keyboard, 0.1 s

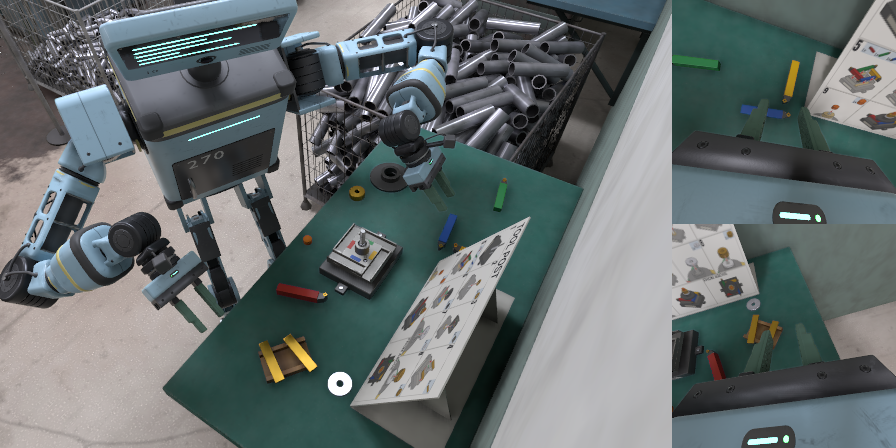R -250 821 460, 62 59 -52, -62 -4 -78, 33. L 249 853 794, 56 77 -31, -48 0 -88, 42. Base. Camera 1003, -1 76 64, 100 1 0

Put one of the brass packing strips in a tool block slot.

R> d8 f14 w13 i2 e3 j2
